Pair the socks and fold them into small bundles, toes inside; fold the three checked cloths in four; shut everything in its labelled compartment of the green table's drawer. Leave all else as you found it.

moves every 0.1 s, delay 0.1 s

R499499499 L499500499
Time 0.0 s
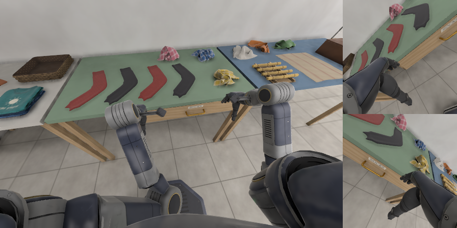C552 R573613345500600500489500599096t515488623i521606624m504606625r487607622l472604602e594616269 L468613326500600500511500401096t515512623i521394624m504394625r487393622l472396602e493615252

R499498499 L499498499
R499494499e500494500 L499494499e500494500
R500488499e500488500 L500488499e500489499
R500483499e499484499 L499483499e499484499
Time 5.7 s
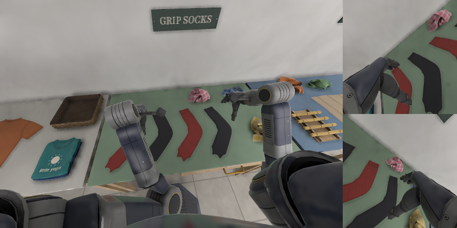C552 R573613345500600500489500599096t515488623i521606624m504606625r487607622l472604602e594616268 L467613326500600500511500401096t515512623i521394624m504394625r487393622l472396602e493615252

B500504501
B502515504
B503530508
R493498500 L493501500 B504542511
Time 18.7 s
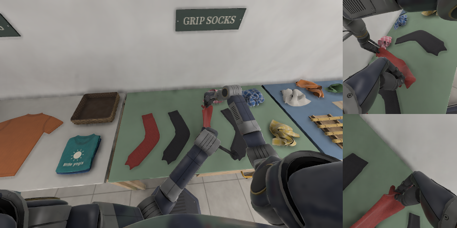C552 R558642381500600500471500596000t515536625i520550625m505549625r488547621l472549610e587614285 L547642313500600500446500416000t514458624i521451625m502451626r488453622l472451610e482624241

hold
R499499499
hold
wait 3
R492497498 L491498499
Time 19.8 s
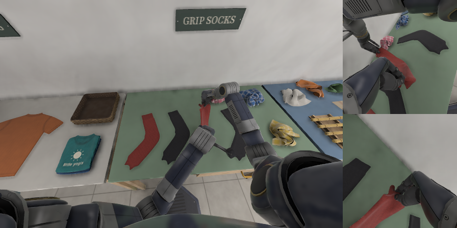C552 R552639380500600500471500596000t515536625i520550625m505549625r488547621l472549610e586613287 L541639313500600501446501416000t514458624i521451625m502451626r488453622l472451609e480625241

R463494495 L463495494
R463496494e491497511 L463496494
R463497494 L463498494
R462498492 L462499492
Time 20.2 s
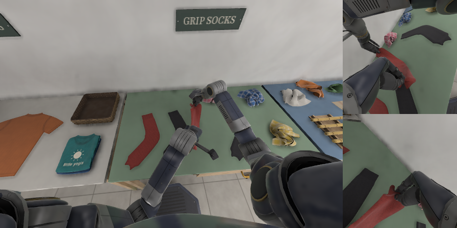C552 R536637378500600500471500596000t515536625i520550625m505549625r488547621l472549610e582613291 L525637311500600501447501416000t514458624i521451625m502451626r488453622l472451609e471629239

R460500490500499500500 L461500490
R459500488 L460501488
R459500487 L459501487
R459501486 L459501487
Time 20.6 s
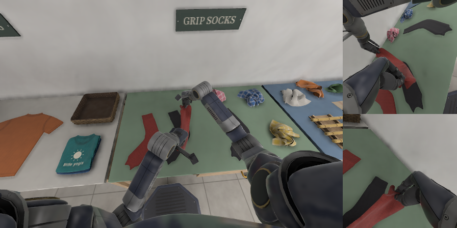C552 R519637375500600500470500595000t515536625i520550625m505549625r488547621l472549610e575613295 L508637308500600501446501416000t514458624i521451625m502451626r488453622l472451609e457633237

R460502486e484498510 L460502486
R462502487e484496511 L462502486t506474486
R464501488 L464502488
R467502489 L467503490
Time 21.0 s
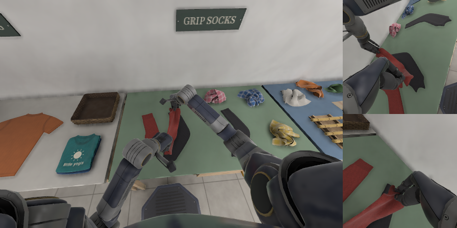C552 R502638369500600500470500595000t515536625i520550625m505549625r488547621l472549610e568613299 L491637302500600501446501416000t512453622i521452625m502451626r488453622l472451609e438634233

R470503491 L470504492e463490488
R475504495 L474505494e469489488
R479506498 L478507497e475490488
R482511500 L482511500e478489488
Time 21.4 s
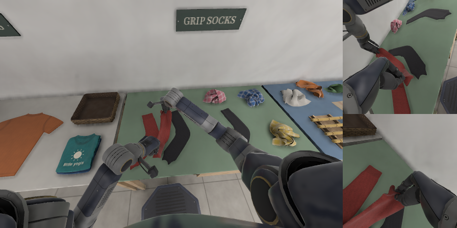C552 R489639366500600500470500595000t515536625i520550625m505549625r488547621l472549610e561612302 L478639299500600500446501416000t512453622i521452625m502451626r488453622l472451609e421629227

R484515501 L485516501e480488488
R485518501 L486519501e482488487
R486519502 L485520502e484488488
R485517502 L484517502
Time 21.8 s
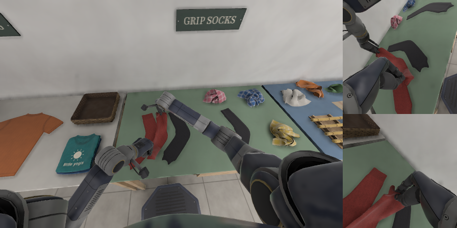C552 R481645367500600500470500595000t515536625i520550625m505549625r488547621l472549610e556611303 L470645300500600500446500416000t512453622i521452625m502451626r488453622l472451609e411624221

R484515501 L484515502
R484513501 L484514502
R484512502 L484513501
R484512502 L484512501
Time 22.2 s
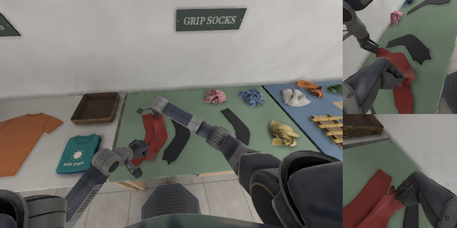C552 R474653368500600500470500595000t515536625i520550625m505549625r488547621l472549610e550611304 L463653301500600500446500416000t512453622i521452625m502451626r488453622l472451609e406619217

R485512501 L484512501
R485512501 L485512501
R486511502 L486512502
R486511501 L486512502
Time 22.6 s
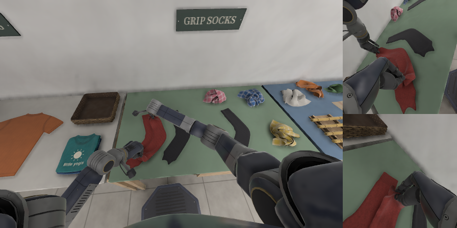C552 R467659369500600500470500595000t515536625i520550625m505549625r488547621l472549610e544610305 L456658302500600500446501416000t512453622i521452625m502451626r488453622l472451609e403616213

R486512501 L486512501
R487512501 L487512501
R489511501 L489511501e493494501
R491508500 L491509500
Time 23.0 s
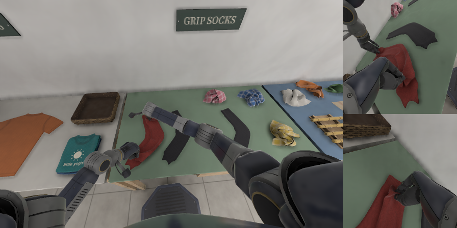C552 R460664370500600500470500595000t515536625i520550625m505549625r488547621l472549610e537608305 L449664303500600500447501415000t512453622i521452625m502451626r488453622l472451609e401614212

R494505500 L493507500
R498503500
hold
hold
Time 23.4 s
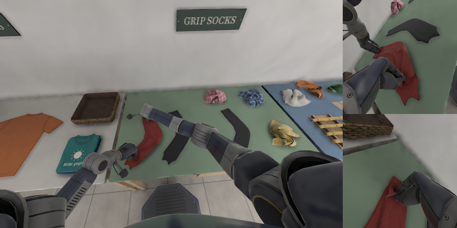C552 R457667371500600500470500595000t515536625i520550625m505549625r488547621l472549610e533607305 L446667304501600500447501415000t512453622i521452625m502451626r488453622l472451609e399612212

L501500499
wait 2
L502499499
R502500499 L503500499
hold
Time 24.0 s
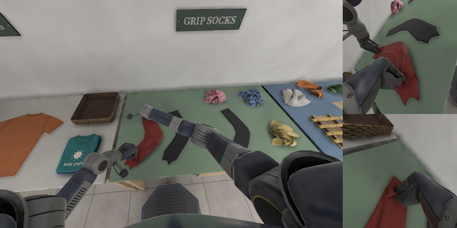C552 R457667371500600500470500595000t515536625i520550625m505549625r488547621l472549610e533607305 L446667304500600500447501415000t512453622i521452625m502451626r488453622l472451609e399612212

R502499499
L501499499
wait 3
R500499500 L500500498
R498499501 L499500497
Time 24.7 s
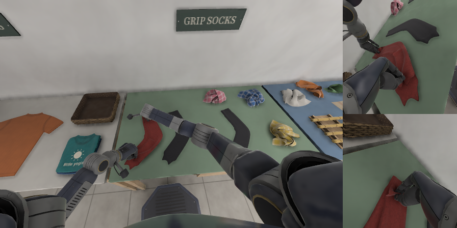C552 R457667371500600500470500595000t515536625i520550625m505549625r488547621l472549610e534607305 L447667304500600500447501415000t512453622i521452625m502451626r488453622l472451609e400612212

R497499502 L498500496
R498499503 L498499495
R498499503 L498499496
R497499502 L498500496
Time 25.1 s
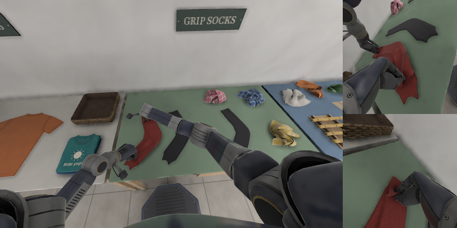C552 R456667372500600500470500595000t515536625i520550625m505549625r488547621l472549610e532606306 L446667302500600500447501415000t512453622i521452625m502451626r488453622l472451609e399611210

R498500502 L498500496
R499500502 L498500496
R499499501 L499500497
R499499500 L500500498
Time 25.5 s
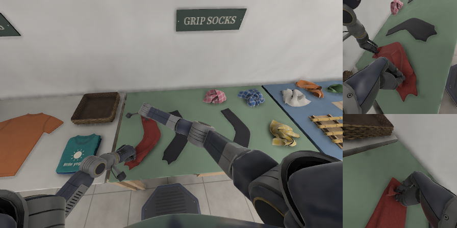C552 R455668373500600500470500595000t515536625i520550625m505549625r488547621l472549610e530605306 L444668301500600500447501415000t512453622i521452625m502451626r488453622l472451609e398609209

R500499500
hold
hold
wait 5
R501499500t504532485i499484493m499494496r500502501l500502500 L500499498t506477488i498515493m503509495r500497500l500498500
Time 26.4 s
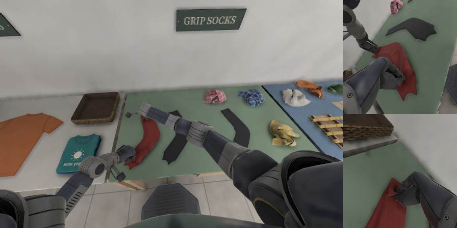C552 R454668373500600500470500595000t515536625i520550625m505549625r488547621l472549610e529604306 L444668301500600500447501415000t512453622i521452625m502451626r488453622l472451609e398609209

R501499501t502513495i500501499m499507500r499509501l498510501 L500499497t504498498i500499500m502495499r499489501l498489502
R500499502t500487500i501521501m499519501r498527502l499527501 L499500497t503522502i501478501m500478500r499473501l498477502
R500500502t500476500i501529500m500529501r499530501l500529500 L499500497t502533502i501469501m500470499r499474500l501471499
R500500502t500472500i501528499m500523500r501519499 L499500497t502530502i500477500m501477500r501482499l502479498
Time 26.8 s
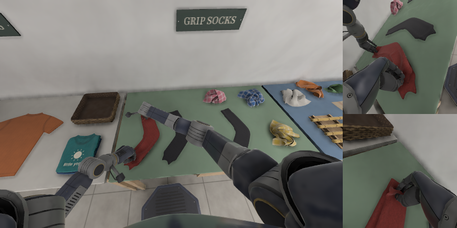C552 R454668374500600500470500595013t515533624i521561626m504562626r486565623l470567611e528604306 L443668300500600501447501415009t515463623i522441626m503438626r486435623l470434612e398608208

R501499502t500485500i500513499r502508498l502509499 L500500497t500517500i499486499m502488500r501491499
R500499501r501504499l501504499 L500499496m501496500r501494499l501495499
R500499501t500500501 L500499496
R500499502t500501500 L499500497
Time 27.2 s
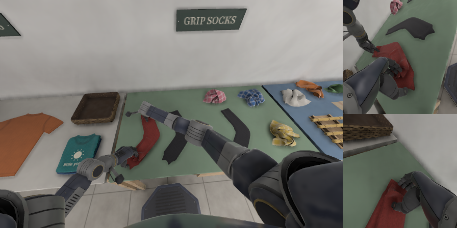C552 R454668375500600500470500595053t515512625i521581625m504580625r488579622l472582610e527603306 L443668299500600500447500415051t515486624i521420626m504420625r488421622l472418609e397607207

R500499502 L499500497
R500499502
R501500502 L500499497
R501500501 L500499497
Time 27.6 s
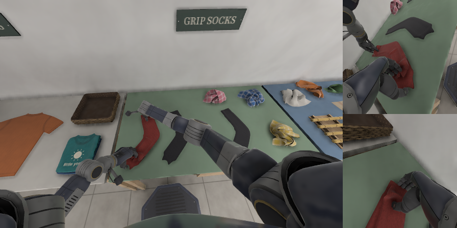C552 R454668377500600500470500595052t515513625i521581626m504580625r487581622l472583609e526602307 L442668298500600500447501415052t515487624i521420626m504420625r488419621l473417609e397606206

R500499501 L499500497
R500499502 L499500496
R500499502 L499500496
R500499502 L500500497
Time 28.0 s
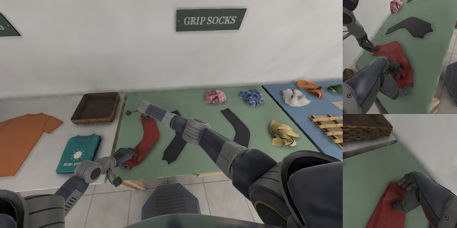C552 R453668378500600500470500595052t515513624i521581626m504580625r487581622l472583609e524601307 L441668297500600500447501415052t515487624i521420626m504420625r488419621l473417609e397605205

L500500498
R501499500 L500499498
hold
hold
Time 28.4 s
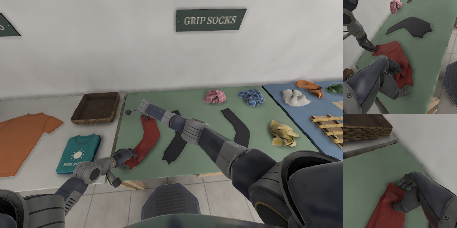C552 R453668379500600500470500595052t515513624i521581626m504580625r487581622l472583609e523600307 L441668296500600500447501415052t515487624i521420626m504420625r488419621l473417609e396604204

hold
R501491499 L501491499
R501482499 L501482499
R502478499 L501479499
R502480499e505495507 L501481499
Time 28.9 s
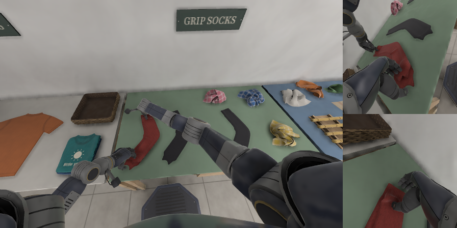C552 R453664379500600500470500595052t515513624i521581626m504580625r487581622l472583609e525600307 L441664296500600500447501415052t515487624i521420626m504420625r488419621l473417609e396604204

R501488500 L501488499
hold
R501499499
hold
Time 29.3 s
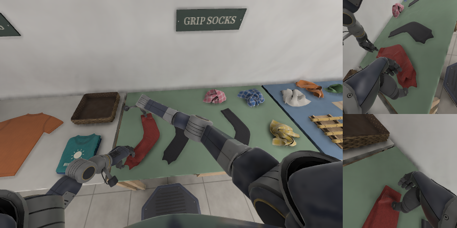C552 R453659379500600500470500595052t515513624i521581626m504580625r487581622l472583609e526599309 L441659296500600500447501415052t515487624i521420626m504420625r488419621l473417609e395603203

L502500500
L506503504
L510507509
R501499499 L510511509
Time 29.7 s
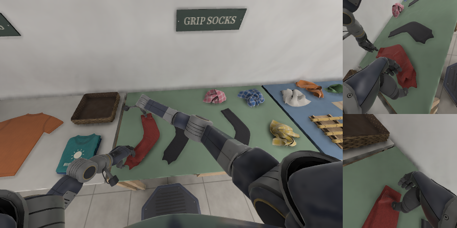C552 R453659379500600500470500595052t515513624i521581626m504580625r487581622l472583609e526599309 L442660297500600500447501415052t515487624i521420626m504420625r488419621l473417609e396604205

L508513506
L505513502
L501512500
L501511499
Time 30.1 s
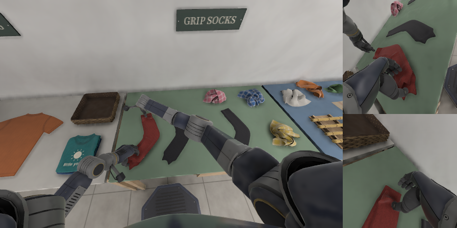C552 R453659379500600500470500595052t515513624i521581626m504580625r487581622l472583609e526599309 L445665300500600500447500415052t515487624i521420626m504420625r488419621l473417609e398609208

L501510499
L501507500
L501504499
hold
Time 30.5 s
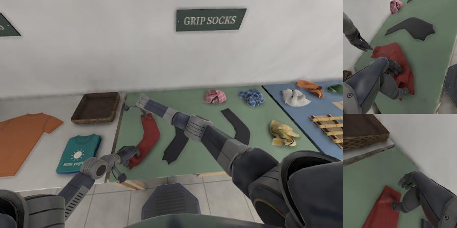C552 R453659379500600500470500595052t515513624i521581626m504580625r487581622l472583609e526599309 L445669300501600501447501415052t515487624i521420625m504421625r488419621l473417609e399609208

L500503499
Lm500498501
hold
Lt500495500i500504500m500503501r500504500l500505500
L501503499i500505500m500504500r500505500
L501503500t500495500i500505500m500505500r500505500l500506500
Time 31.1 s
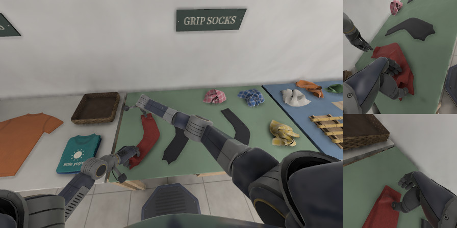C552 R453659379500600500470500595052t515513624i521581626m504580625r487581622l472583609e526599309 L445669300501600501447502415050t515486624i521421625m504422625r488420621l473418609e399609208

L501503500t500496500i500505500m500505500r500505500l500505500e498501507
L501503500t500496500i500505500r500505500l500506500e498502507
L501503500t500496500i500505500m500504500r500505500l500505500e500503505
L501503500t500496500i500505500m500504500r500505500l500505500e501503505
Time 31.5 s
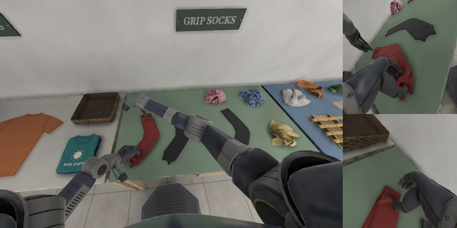C552 R453659379500600500470500595052t515513624i521581626m504580625r487581622l472583609e526599309 L446669301501600501447502415039t515481624i521427625m504427625r488427621l472426609e398610209

L501503501t500496500i500505500m500504501r500505500l500505500e502503505
L501503501t500496500i500505500m500504501r500505500l500505500e502504505
L501503500t500496500i500505500m500504500r500505500l500505500e502504504
L501503500t500496500i500505500m500505500r500505500l500505500
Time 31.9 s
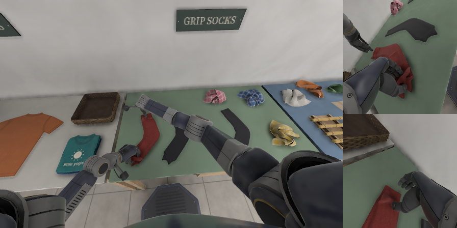C552 R453659379500600500470500595052t515513624i521581626m504580625r487581622l472583609e526599309 L446669303501600501447502415029t515476624i521432625m504432625r488433621l472432609e399611210

L501503500t500496500i500505500r500505500l500505500
L501503500t500495500i500505500m500504500r500505500l500505500
L501503500t500495500i500505500m500504500r500505500l500505500
L501503500t500495500i500505500m500504501r500505500l500505500
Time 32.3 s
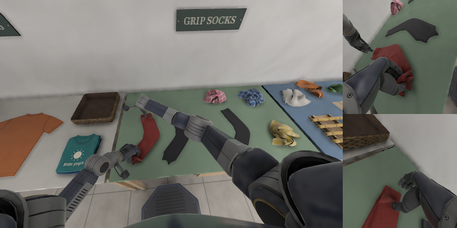C552 R453659379500600500470500595052t515513624i521581626m504580625r487581622l472583609e526599309 L447669304501600501447502415019t515471624i521437625m504437625r488440621l472438609e399612211

L501504500t500495500i500506500m500504501r500505500l500505500
L501504501t500495500i500506500m500505500r500505500l500505500
L501504500t500495500i500506500m500505500r500505500l500505500
L501504500t500495500i500506500m500505500r500505500l501505500
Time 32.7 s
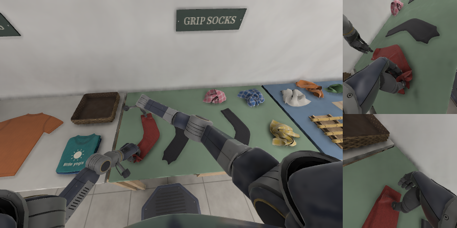C552 R453659379500600500470500595052t515513624i521581626m504580625r487581622l472583609e526599309 L448669305501600501447502415008t515466625i521443626m504443625r488446622l472445609e400613212

L501504500t500494499i500506499m500505500r500505500l501505500
L501504500t500493499i500507498m500505500r500504500
L501504499499501501500t500496499i500502499m500505500
Lt500496499m500505500
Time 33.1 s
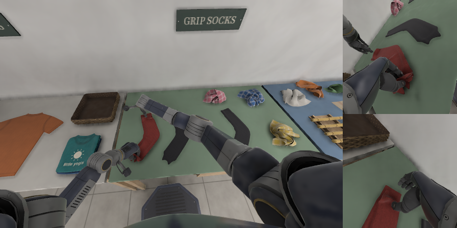C552 R453659379500600500470500595052t515513624i521581626m504580625r487581622l472583609e526599309 L448669306501600501447502415002t515465625i521448626m504448625r488452622l473451609e401614214

Lt501488497i499505499m501502499
Lt502475491i499511496m501504497
L499503498t504464484i498517492m501507495
L500501498t505462482i498519491m501509495
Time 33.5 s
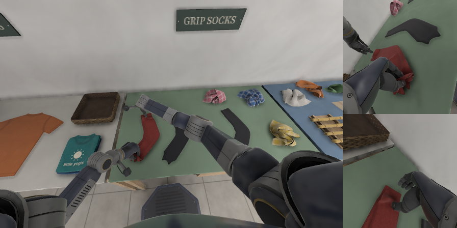C552 R453659379500600500470500595052t515513624i521581626m504580625r487581622l472583609e526599309 L448669306501600501446501416001t515465626i521449626m504449625r488453622l473451609e401614214

L501497499t504463482
L502492500
L502488501
L503487502
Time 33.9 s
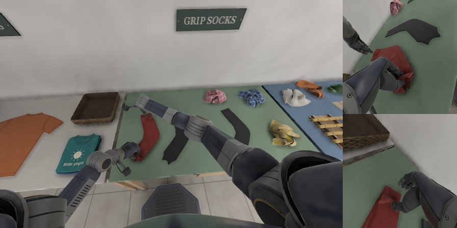C552 R453659379500600500470500595052t515513624i521581626m504580625r487581622l472583609e526599309 L449668306500600500446500416000t515463625i522448626m505449625r488453622l473451609e401614214

L504487503
L504487505
L505488506
L506489507
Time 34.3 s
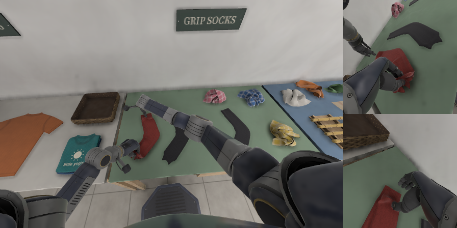C552 R453659379500600500470500595052t515513624i521581626m504580625r487581622l472583609e526599309 L450662307500600500446500416000t515463625i522448626m505449625r488453622l473451609e401616216

L506490507
L506491506
L505494505
L503497502
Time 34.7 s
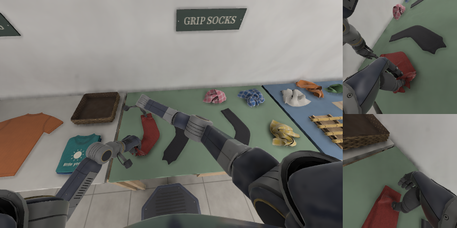C552 R453659379500600500470500595052t515513624i521581626m504580625r487581622l472583609e526599309 L452658311500600500446500416000t515463625i522448626m505449625r488453622l473451609e404619220

L501499500
hold
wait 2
Le510506499
Le523513496
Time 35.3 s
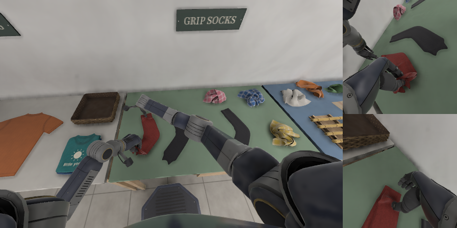C552 R453659379500600500470500595052t515513624i521581626m504580625r487581622l472583609e526599309 L452657312500600500446500416000t515463625i522448626m505449625r488453622l473451609e404619221

Le529515495
Le530513496
Le529512498
Le528511499
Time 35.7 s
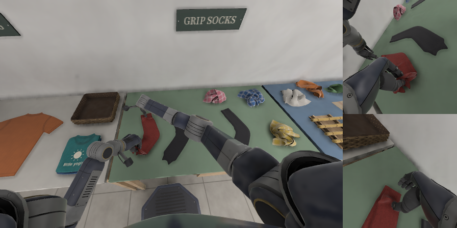C552 R453659379500600500470500595052t515513624i521581626m504580625r487581622l472583609e526599309 L452657312500600501446501416000t515463625i522448626m505449625r488453622l473451609e415625219

R504498499 L501499500e524509502
R512495499 L503497503500498500500
R522492499 L505496506499497501500
R532489499 L508494510500496501500
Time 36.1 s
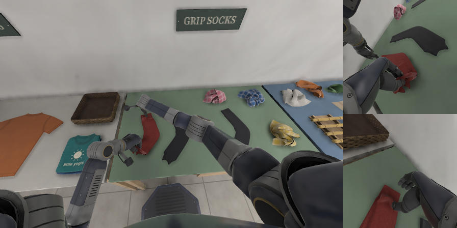C552 R455658379500600500470500595052t515513624i521581626m504580625r487581622l472583609e529600309 L453657312500600500447501415000t515463625i522448626m505449625r488453622l473451609e424628219

R539487500 L509494511500495500500
R541486500 L509495512500494500500
R541487500e534508497 L508496512500494500500
R542488500 L507496512500494500500
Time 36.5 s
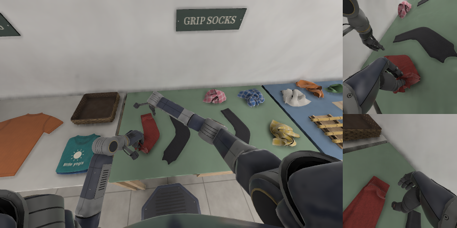C552 R470653379500600500470500595052t515513624i521581626m504580625r487581622l472583609e544605308 L456655317500600500453500412000t515463625i522448626m505449625r488453622l473451609e431631224

R542489500 L506497512501495500500
R542490500 L506498512501495500500
R542491501 L505499512500495500500
R542492501e526504491 L505501512500495500500
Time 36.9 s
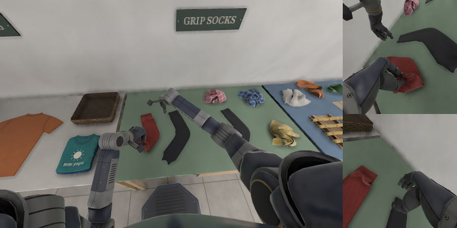C552 R489648379500600500470500595052t515513624i521581626m504580625r487581622l472583609e558609305 L458654323500600500461500408000t515463625i522448626m505449625r488453622l473451609e439633230

R542492501e525502491 L504502512500495501500
R542492501e523503490 L504503511501495501500
R542492502e521503490 L504504511501496500500
R543493502e520502489 L504505511500496500500
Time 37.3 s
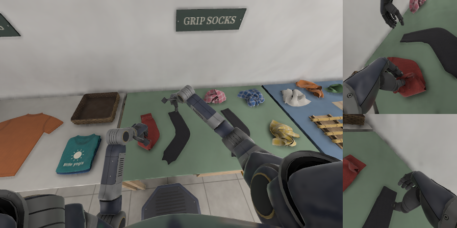C552 R507645380500600500470500595052t515513624i521581626m504580625r487581622l472583609e569612300 L460655329500600500468500405000t515462625i522448626m505449625r488453622l473451609e447634234

R543495502e519501489 L503505511500495500500
R543498502e517501489 L503506511500496500500
R542499502e516501489 L502508511501496500500
R542499503e515500490 L502510511501496500500
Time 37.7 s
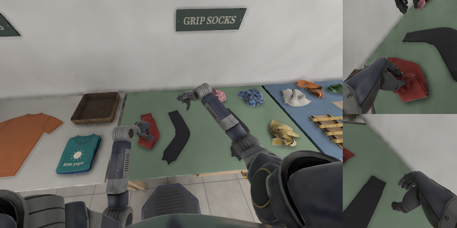C552 R526643381500600500470500595052t515513624i521581626m504580625r487581622l472583609e577613294 L462657334500600500474500404000t515462625i522448626m505449625r488453622l473451609e453634238

R542499503e514499491 L502511511500497500500
R541498502e513498492 L502512511500498500500
R537499502e512497493 L502513509500498500500
R529499501 L501511507
